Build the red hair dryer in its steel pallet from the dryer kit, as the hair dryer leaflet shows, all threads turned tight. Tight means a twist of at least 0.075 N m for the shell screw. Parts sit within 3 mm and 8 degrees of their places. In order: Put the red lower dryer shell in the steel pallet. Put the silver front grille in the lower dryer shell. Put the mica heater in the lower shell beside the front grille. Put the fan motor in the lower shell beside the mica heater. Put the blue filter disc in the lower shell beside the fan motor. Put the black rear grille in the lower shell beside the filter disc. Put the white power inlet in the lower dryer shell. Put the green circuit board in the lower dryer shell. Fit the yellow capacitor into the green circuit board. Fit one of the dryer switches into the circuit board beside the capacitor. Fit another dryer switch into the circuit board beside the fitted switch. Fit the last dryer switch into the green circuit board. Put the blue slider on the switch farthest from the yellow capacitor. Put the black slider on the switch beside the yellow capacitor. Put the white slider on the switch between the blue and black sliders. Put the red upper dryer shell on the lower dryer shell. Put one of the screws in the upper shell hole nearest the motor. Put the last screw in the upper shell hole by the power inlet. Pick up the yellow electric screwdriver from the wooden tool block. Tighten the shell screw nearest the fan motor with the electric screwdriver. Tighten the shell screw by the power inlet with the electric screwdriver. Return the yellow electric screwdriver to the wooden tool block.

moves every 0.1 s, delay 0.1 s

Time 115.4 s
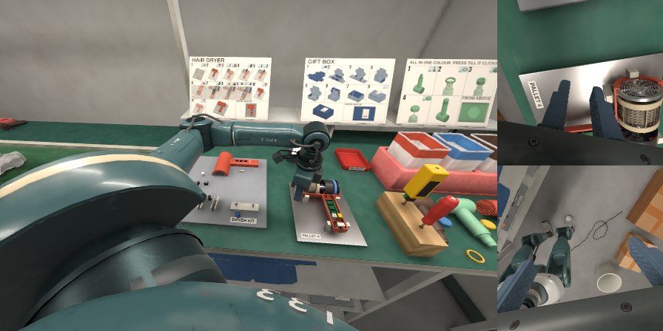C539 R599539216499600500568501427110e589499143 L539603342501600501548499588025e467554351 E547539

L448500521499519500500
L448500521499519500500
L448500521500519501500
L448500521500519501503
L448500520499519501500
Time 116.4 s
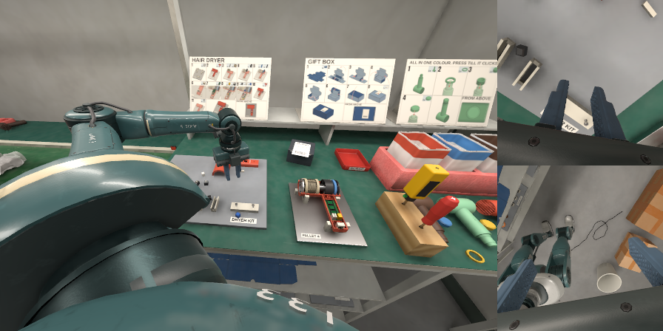C539 R599539216499600500568501427110e589499143 L484603364500600500593500537028e417541336 E547539

L450500520500519500500
L455501518500517500500
L462504515500514501500
L471512511500510501503e493498492
L480521508500506500500e497502497
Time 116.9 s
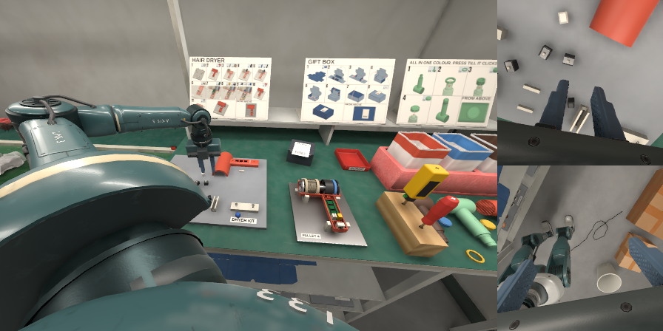C539 R599539216499600500568501427110e589499143 L461605373500600500600500508028e407534325 E547539

L489526505
L496525502
L499518500
L500508499
hold
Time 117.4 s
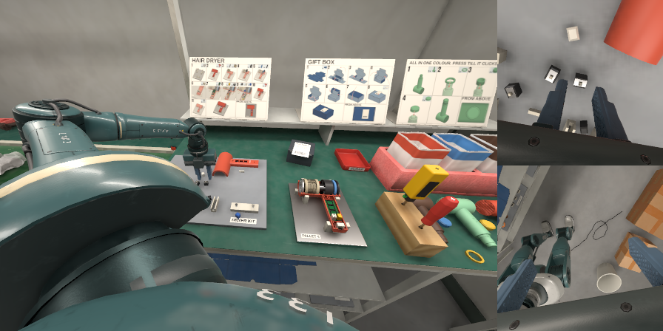C539 R599539216499600500568501427110e589499143 L457616375500600500600500505031e407535325 E547539

hold
hold
L501507501
L501514501
L501516500
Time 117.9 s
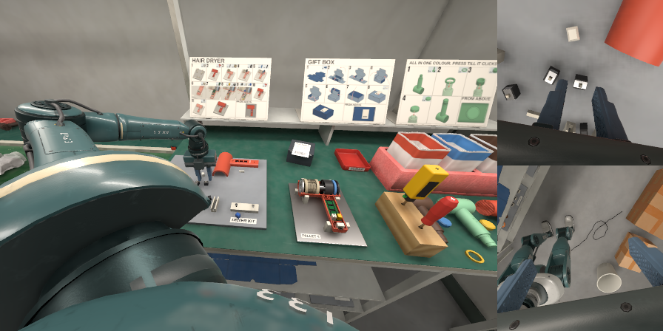C539 R599539216499600500568501427110e589499143 L457618375500600500600500505031e407536326 E547539

L500513500
L500508500
hold
hold
L500500500500500500469
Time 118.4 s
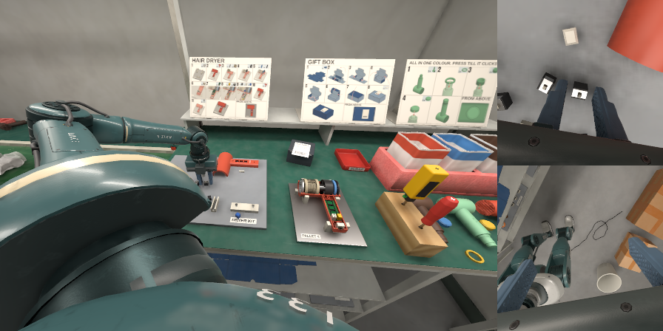C539 R599539216499600500568501427110e589499143 L457623375500600500600500505031e408537327 E547539

hold
hold
hold
hold
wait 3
L500488500
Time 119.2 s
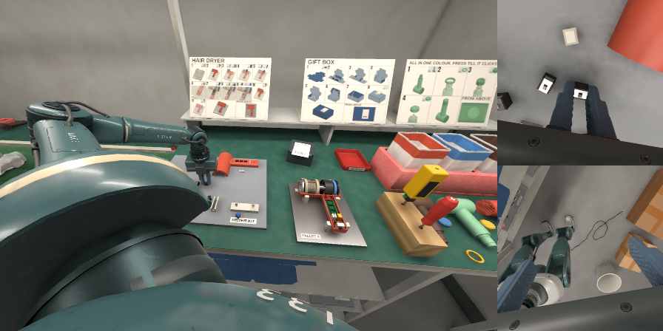C539 R599539216499600500568501427110e589499143 L457623375500600500600500505015e408537327 E547539

L500476500
L502467499
L504463498
L509463497
L515467495500501500500
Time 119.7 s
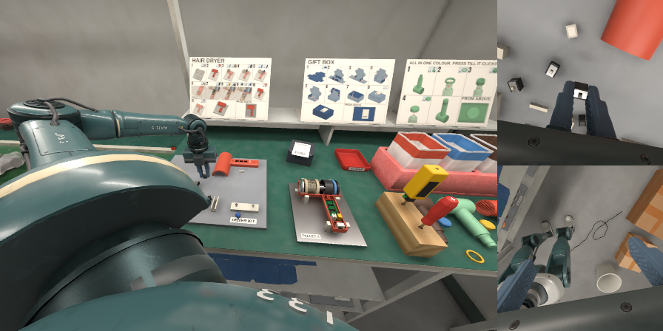C539 R599539216499600500568501427110e589499143 L458610375500600500600500505015e406535324 E547539

L526478491
L537490487500501500500
L546497484
L550500483500502500500
L552501481
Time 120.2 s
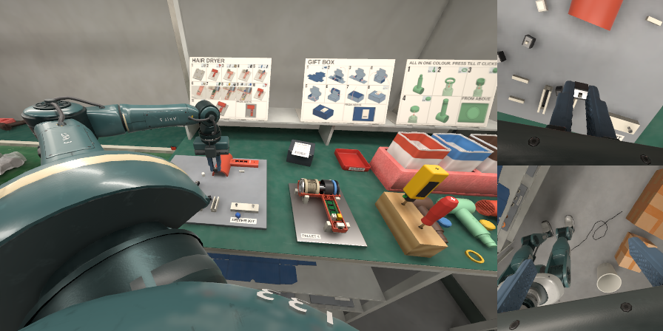C539 R599539216499600500568501427110e589499143 L473600369500600501600500503015e410537329 E547539

L551501481500502500500
L551500481
L552500482500502499500
L552500482e541512522
L551500482499502500500e544511520
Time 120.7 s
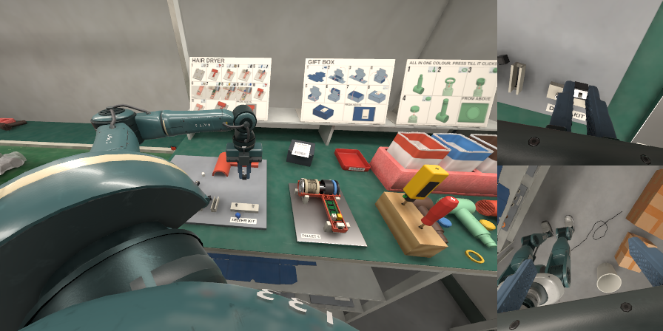C539 R599539216499600500568501427110e589499143 L500600359500600501600500500015e427545342 E547539

L552500481500502500500e549509518
L552501481
L551500482500501499500
L551500482500502499500
L551500481500502500500
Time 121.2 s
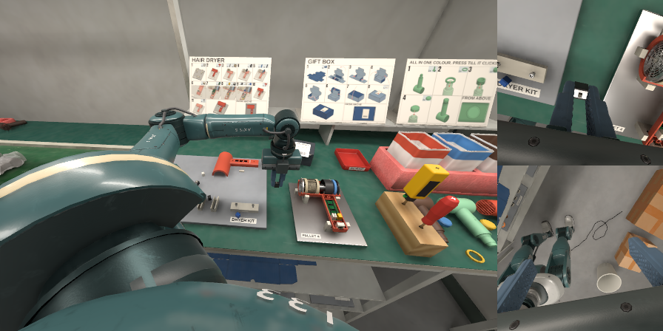C539 R599539216499600500568501427110e589499143 L528600349500600500600500497015e452550350 E547539

L551500481500502500500
L551500482
L551500482500502499500
L547500483
L542502485
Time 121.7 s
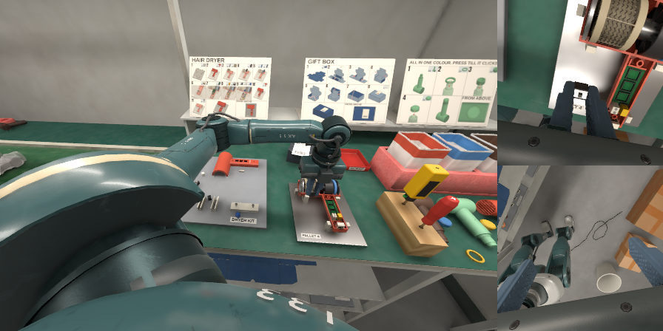C539 R599539216499600500568501427110e589499143 L555600339500600500600500494015e480553350 E547539

L534508488500501499500
L527514490
L516518494
L508519497
L502512500
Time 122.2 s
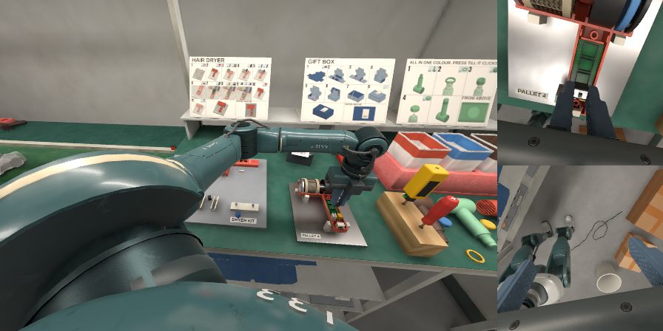C539 R599539216499600500568501427110e589499143 L571605333500600499600500492015e496555344 E547539

hold
hold
hold
L499504498501500501500
L499508498
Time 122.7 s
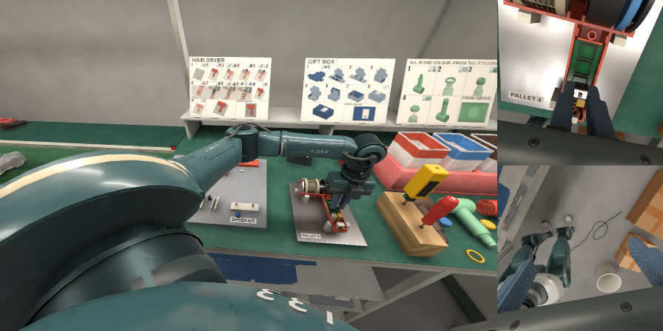C539 R599539216499600500568501427110e589499143 L572608333501600500600499493015e497556344 E547539

L500510498
L500510500
L500508500
L500506500
hold
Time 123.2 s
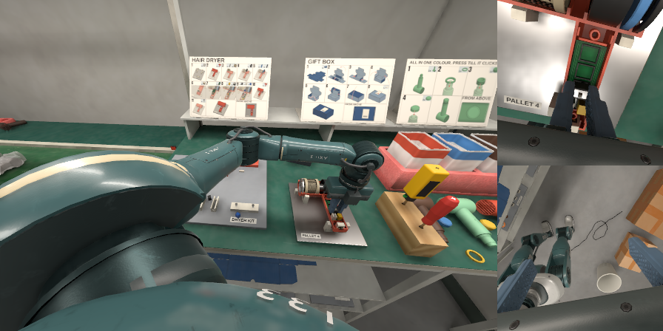C539 R599539216499600500568501427110e589499143 L571613333500600500600500493015e497558343 E547539

hold
L500501500500500500510
L500501500500500500509
hold
hold
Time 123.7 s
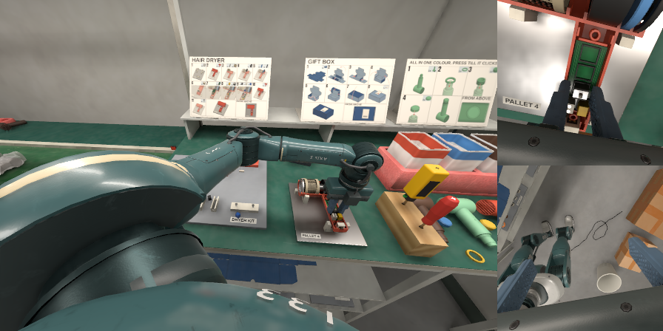C539 R599539216499600500568501427110e589499143 L572613333500600501600500493024e497558343 E547539

L500499500
L500492500
L500484500
L499483501
L495486502500499500500
L486486505500497500500
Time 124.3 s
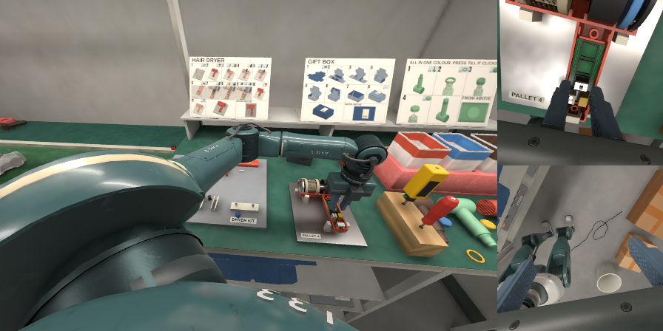C539 R599539216499600500568501427110e589499143 L571608333500600501600500493024e497556344 E547539

L475485509500493500500
L463489512500489500500
L455495515500486500500
L450500517499484501500
L448501517499483501500
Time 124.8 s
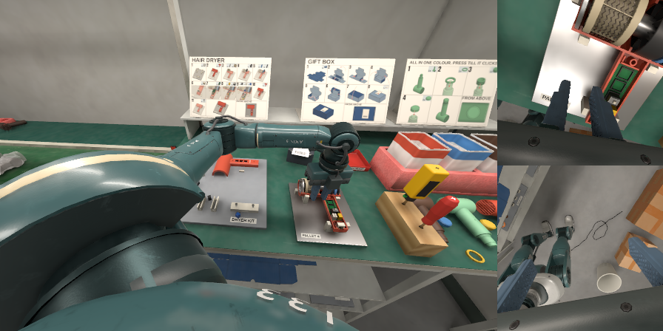C539 R599539216499600500568501427110e589499143 L554602339501600501599499510024e482554349 E547539

L447500517500482501500
L448499518500483500503
L447500518500483500500
L448500518500483501500
L447500517500482501500
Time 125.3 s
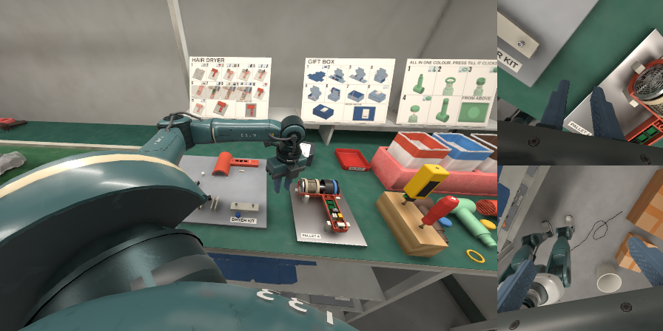C539 R599539216499600500568501427110e589499143 L526602348500600501591499541027e454552350 E547539

L448500517500482500500
L448500517500483500500
L447499518500483501500
L447500518500483501500
L448500517500483500500
